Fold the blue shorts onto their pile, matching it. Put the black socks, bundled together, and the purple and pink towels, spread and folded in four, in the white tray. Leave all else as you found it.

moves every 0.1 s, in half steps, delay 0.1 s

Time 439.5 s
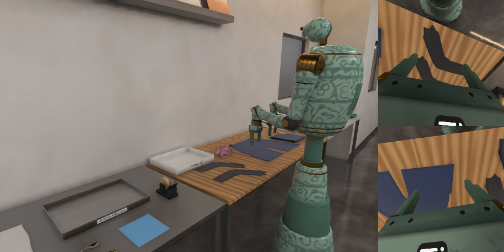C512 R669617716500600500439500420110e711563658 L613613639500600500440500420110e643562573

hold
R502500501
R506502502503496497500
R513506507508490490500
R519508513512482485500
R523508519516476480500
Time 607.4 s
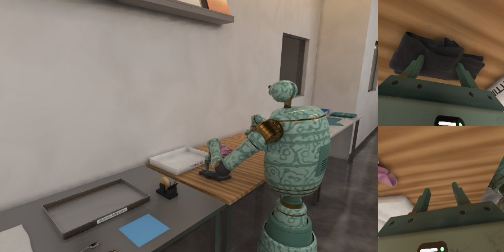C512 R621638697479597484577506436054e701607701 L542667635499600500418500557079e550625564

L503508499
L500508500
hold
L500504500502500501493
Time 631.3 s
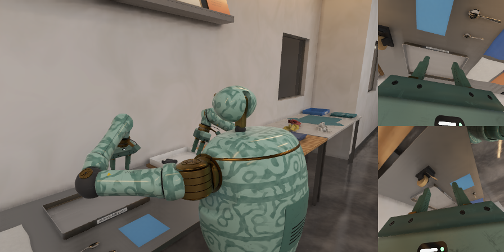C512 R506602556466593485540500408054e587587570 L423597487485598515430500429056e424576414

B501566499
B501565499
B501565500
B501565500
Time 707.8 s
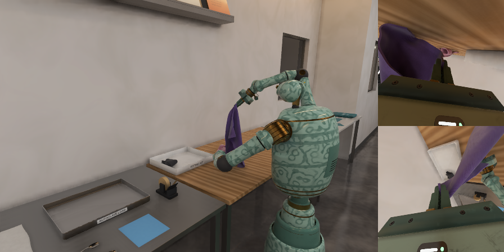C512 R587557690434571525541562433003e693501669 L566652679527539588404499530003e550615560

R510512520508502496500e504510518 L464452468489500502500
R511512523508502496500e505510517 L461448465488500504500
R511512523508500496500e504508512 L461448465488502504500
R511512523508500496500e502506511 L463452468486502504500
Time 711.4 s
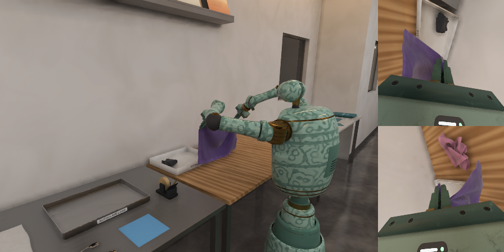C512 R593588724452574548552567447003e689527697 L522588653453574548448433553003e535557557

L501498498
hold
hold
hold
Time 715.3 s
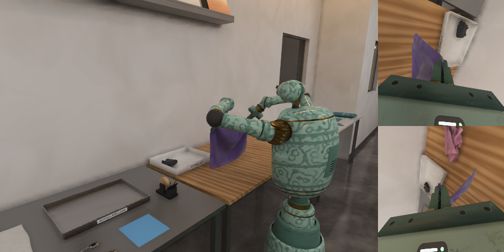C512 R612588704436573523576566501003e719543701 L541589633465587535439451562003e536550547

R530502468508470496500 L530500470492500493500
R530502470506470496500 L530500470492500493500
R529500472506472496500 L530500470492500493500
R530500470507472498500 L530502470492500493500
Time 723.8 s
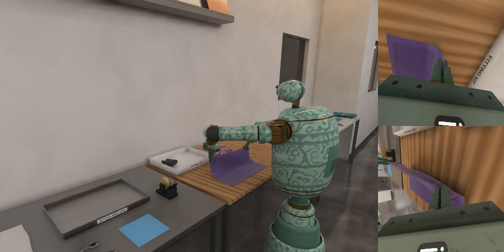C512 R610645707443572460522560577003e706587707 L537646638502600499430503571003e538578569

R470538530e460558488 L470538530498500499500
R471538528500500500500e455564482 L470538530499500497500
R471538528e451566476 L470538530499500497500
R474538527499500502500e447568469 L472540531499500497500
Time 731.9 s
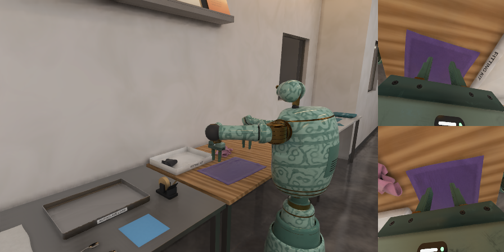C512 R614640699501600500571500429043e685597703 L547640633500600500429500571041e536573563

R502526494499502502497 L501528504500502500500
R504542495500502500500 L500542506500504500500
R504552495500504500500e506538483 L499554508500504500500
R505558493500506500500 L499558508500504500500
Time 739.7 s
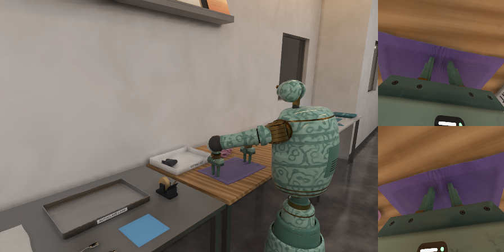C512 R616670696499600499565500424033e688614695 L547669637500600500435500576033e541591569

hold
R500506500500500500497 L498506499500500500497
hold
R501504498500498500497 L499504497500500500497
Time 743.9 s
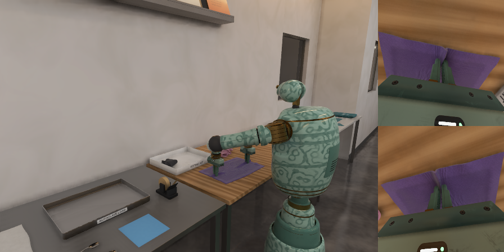C512 R616670696499600499565500424006e688614695 L547669637500600500435500576006e540591569

hold
L500506500
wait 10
L500504500
hold
hold
L500506500
hold
hold
hold
hold
hold
L498504499
hold
hold
R502494501 L500494500
R502482501 L500484500
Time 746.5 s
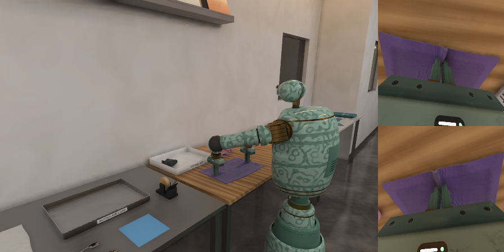C512 R616669696499600499565500424006e688614695 L547669637500600500435500576006e540591569

R502466501503500499495 L498468499
R502454501 L501456498500498500500
R502452501 L501454498
R502452501 L500454500499500502500
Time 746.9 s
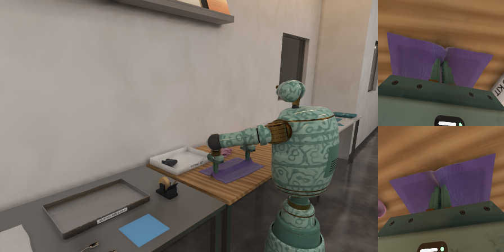C512 R616661696500600500565500424004e688609698 L547661637500600500434500576006e539586567

R499450502502498501500 L497452501501500503495
R497450501505498504500 L498452499503498503500
R493448502505498504500 L494450500504498506500
R490446505507498505500 L491446501506498506500
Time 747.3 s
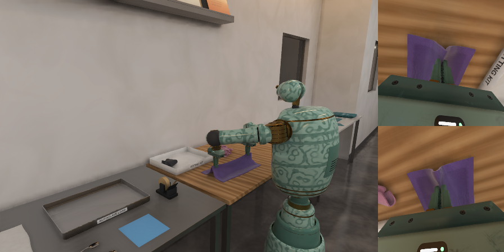C512 R615651697498600503566503425004e688603701 L546651637498600502434497575004e537580566

R485448505506498506500 L489446500506498506500
R483450505506498506500 L487450500504498506500
R483452507506498506500 L485454499506498506500
R481458506506498506500e484486503 L485458501507498505500
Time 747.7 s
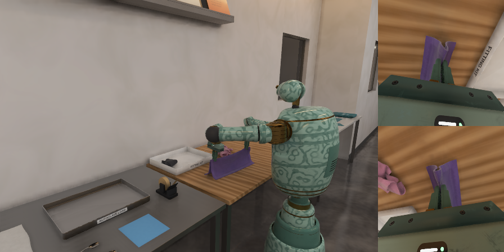C512 R612639698494600507567509426004e685597703 L543639637493600506433490574004e536574562

R479466505506498506500 L483464500506498506500
R476472507508498507500 L481472500508498507500
R472474507510498508500 L478476503510496508500
R468476508510498508500 L471476505509498510500
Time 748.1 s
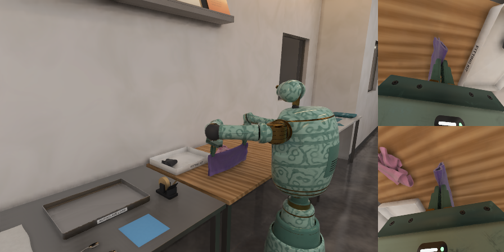C512 R607632700489599512567517428004e681595703 L539632637488599512433483572004e535571559

R463478510509498510500 L465478504509498510500
R456480510511498510500 L462480506509498510500
R452482509511498510500 L458482504509498510500
R448482509511498510500 L452484504511498510500
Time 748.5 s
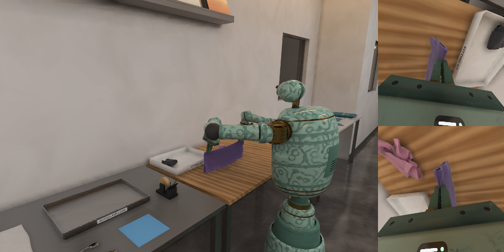C512 R598627702482597519567526430004e675595702 L531627639481597518433474570004e534570556

R445486510511498510500 L449486505511498510500
R445490510509498510500 L449490507509498510500
R454494509508498507500 L459494507508498507500
R468496506506498506500e477510486 L471496503
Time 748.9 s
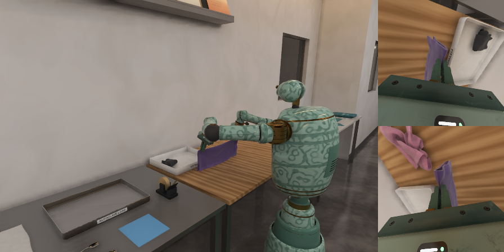C512 R586625704476594525566535433004e666595698 L520625640475594525434465566004e534571554

R485496501 L485498499503500503500
R497498501
R502498501502500501500 L502498501
hold
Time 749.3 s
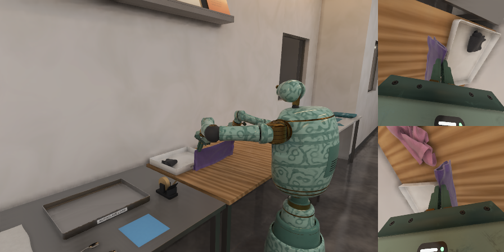C512 R582625705474593527565537434004e665596697 L517625640473593527434462566004e534572554

hold
hold
hold
hold
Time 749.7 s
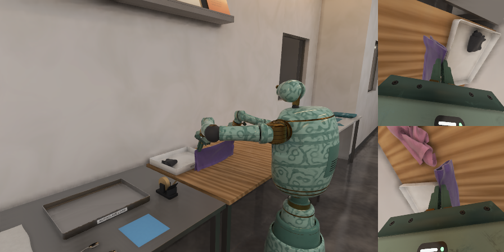C512 R583625705474593527566537434004e665596697 L517625640474593526434463566004e534572554

hold
hold
hold
hold
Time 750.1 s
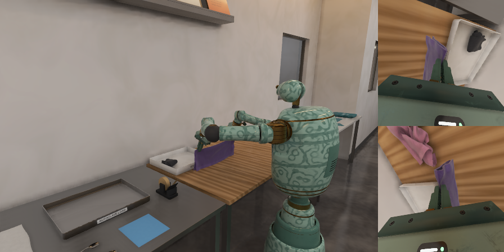C512 R583625705474593527566537434004e665596697 L517625640474593526434463566004e534572554

hold
hold
hold
hold
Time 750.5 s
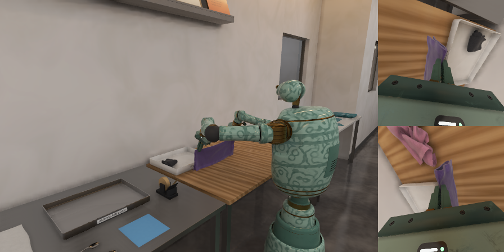C512 R583625705474593527566537434004e665596697 L517625640474593526434463566004e534572554

R501500498 L501500498
R503508497503500503500 L503508497503500503500
R506518494504500506500 L506516494505500504500
R510528491504500506500 L512526491505500504500
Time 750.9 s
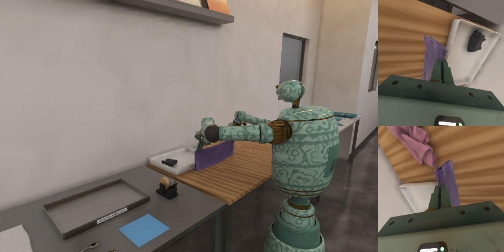C512 R583626704473592528565539435004e667598697 L518626640472592528435461565004e534573552

R513534488506500506500 L514534486506500506500
R514536484506500506500 L514534484507500509500
R517532483507500509500 L517532483508500507500
R519528481507500509500 L519528481508500507500
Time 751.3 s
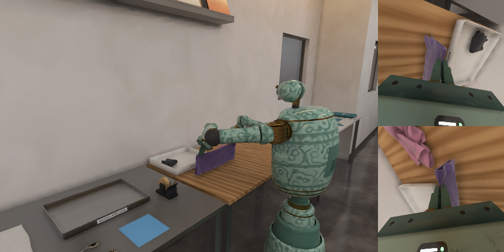C512 R586634701469589532563545437004e672604696 L521633637468589532437455563004e534577547

R521526478507500509500 L523526478508500507500
R523524476508500507500 L523524476507500509500
R526524475508500507500 L524524474507500509500
R526522475508500507500 L526524475508500507500
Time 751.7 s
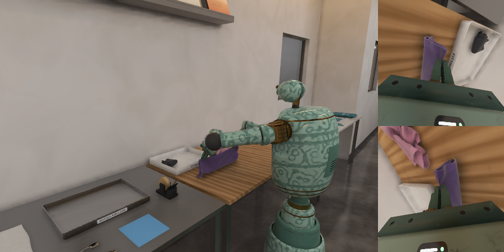C512 R590640697463585537560552439004e679610696 L525640632463585537440448561004e535581541

R526522475507500509500 L526522473510500508500e504512472
R524522474507500509500 L526522475509500510500
R525524477508500507500 L526524475507500509500
R525524477508500507500 L523524476508500507500
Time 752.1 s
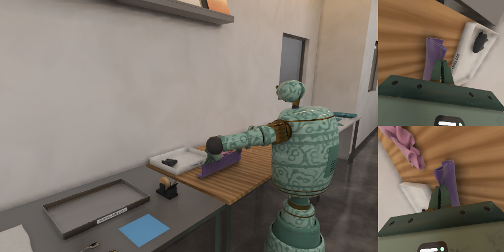C512 R596645691458581542557559443004e686615694 L531645627458580542443440557004e536585535

R523524476507500509500 L523524476508500507500
R524526474507500509500 L523524476508500507500
R523524476510500508500 L523524476508500507500
R523524478510500508500 L523526476507500509500
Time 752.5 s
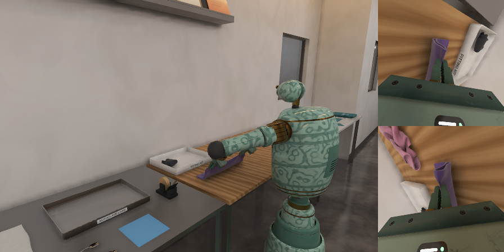C512 R601651686453575546553566446004e692619691 L536651622454575547447434553004e538589530

R523526476508500507500 L523526476507500509500
R523526476506500506500 L523526476508500507500
R523526476506500506500 L523526476506500506500
R523528478506500506500 L523526476506500506500
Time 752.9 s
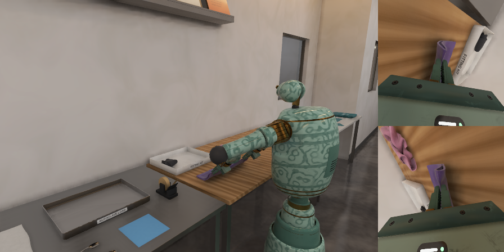C512 R606657681450570551549571450004e697623688 L541657616450570551451429550004e540595527

R523528478506502506500 L523528476506500506500
R523528476504500506500 L523528476504500506500
R523526478504500506500 L523526478504500506500
R519522483505500504500 L518522485505500504500
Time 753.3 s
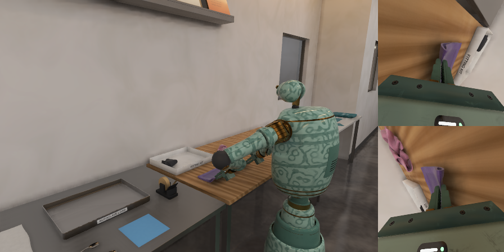C512 R611663676447566553546575453004e702626685 L546663611447566553454425547004e543600524

R513516488 L510514489
R504506495502500501500 L505506493
R501502498
hold
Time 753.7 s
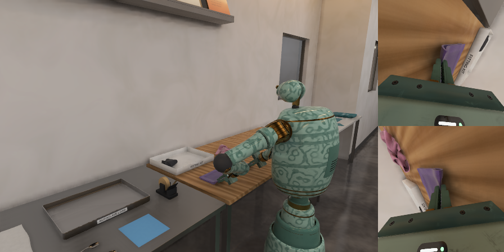C512 R613666674446564555545577454004e703627684 L549666609446565554454424546004e543601523

hold
R503494499499500502516 L503494499502500501516
R505488498499500502518 L503490497502500501518
R506482494 L506484494e497490497
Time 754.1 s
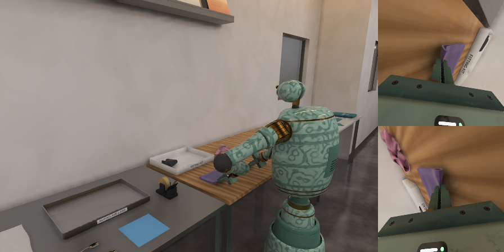C512 R614665673446564554545577454022e703627684 L549665609446564555454423545020e543601523

R508478490 L510478491
R510478491 L510478491
R512480491 L510480489
R509486493e500500500 L508484490
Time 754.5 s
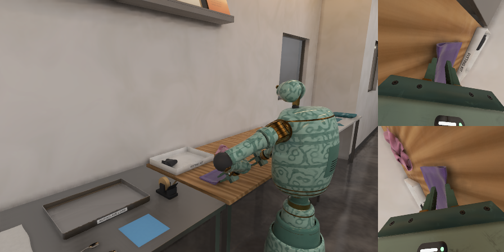C512 R615661672446564554545577454022e705627683 L551661607446564555455423545022e543599521

R506490494500500500503e497500501 L506490494499500502503
R503494497e498500499 L503494499
hold
hold
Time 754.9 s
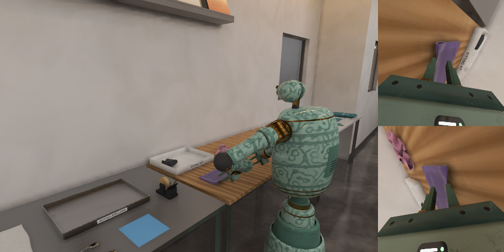C512 R616659671446564554545577454025e704627683 L552659606446564555455423545025e543598520

hold
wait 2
R501492503498502499500 L501494503500496494500
R501484509494504498500 L500486506500490487503
R501478515488508498500 L498476512500482481500
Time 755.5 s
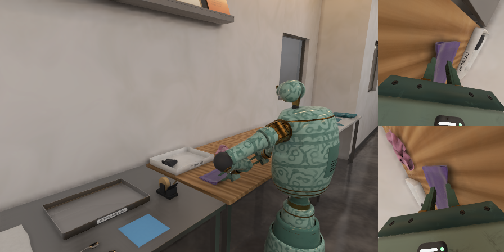C512 R617658671447565554545576453025e704627683 L552658606447566553452425544025e543598521

R502472520486510497503 L500472517500478475500
R501468522486508497500 L502470520499478472500
R500468523484508497500 L501472522499476474500
R500472523484510497500 L503474522500476475500
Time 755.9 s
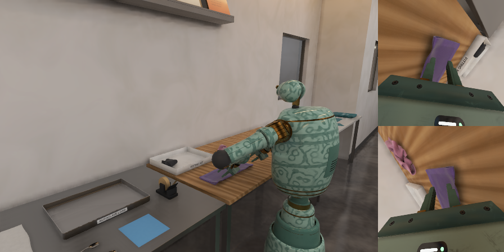C512 R617652675451572550543569442028e704626685 L551652610452575545432436535028e541596526

R500472523486510497500 L504476525501476473504
R498472523486510497500 L506478525501478473500
R500474523486510497503 L508482526500478475500
R500474525486510497500e488482517 L508486526498476476500e490486541
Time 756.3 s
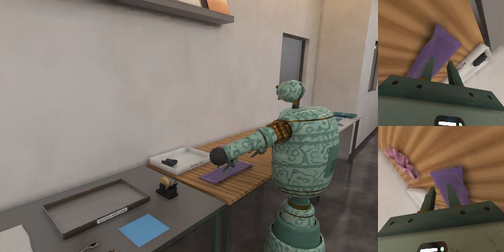C512 R616646681457578544540561431028e702624687 L553647616461584538415452520032e539595534

R500474525487510495500 L507488528498474476503
R500476525487512495500 L506488530497472480500
R499476527486514497500 L506490530495470483500
R500476530486514497500 L508490532495470483500
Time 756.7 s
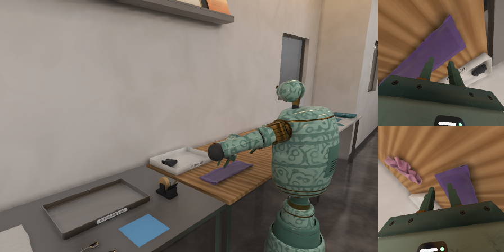C512 R616640686463584539535552422031e699620691 L554644622469591528406467502035e537593545

R501478528489512496504 L511490534495470483504
R499478527489512496500 L513490534495468485500
R498476529489514496503 L513490536495468485500
R500478530489514496500 L514492539495470485500
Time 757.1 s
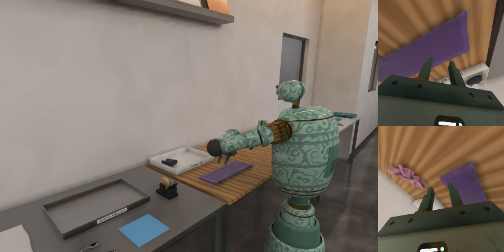C512 R616635693469589534528543414035e696615695 L556643630475595518405479479039e538590558

R498478529489514496500 L515492541495470483503
R498480531487512495500 L519494543495470483500
R498480531486512497503 L519494543495468485500
R499480532488514498500 L520494545495468485500
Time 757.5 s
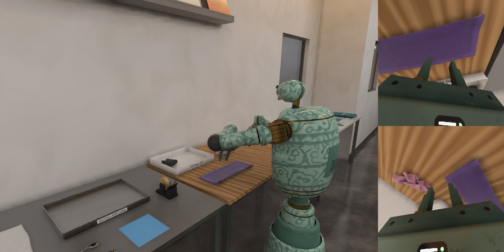C512 R616631700475593528520533408038e693609699 L560641640484598508410489458042e540587571

R499480532489514496500 L521494548497470484504
R498482531489512496500 L521496548497470484500
R498482531489512496500 L521498548496470486500
R499486527491510497500 L518498540498476489500
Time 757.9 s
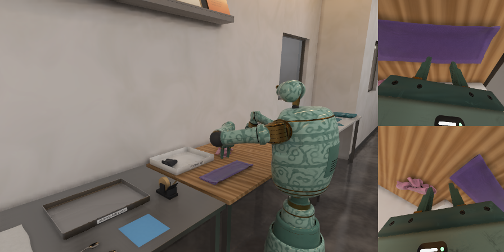C512 R615627707480596522511524404038e691603702 L564640650495600502422497437046e545585582

R500490519494506498500 L513498528499484491500
R499494508498504499500 L506498513499492496500
hold
hold
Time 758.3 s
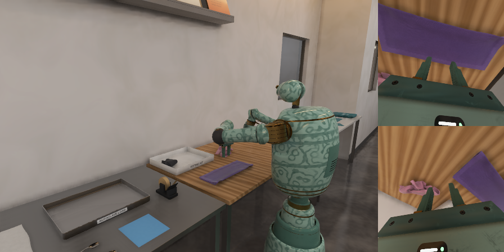C512 R615625710483597519506520402038e690601702 L567640656500600500429500429046e547585586

R501500498
R501500498
R501500498
R501500498
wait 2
L503516499
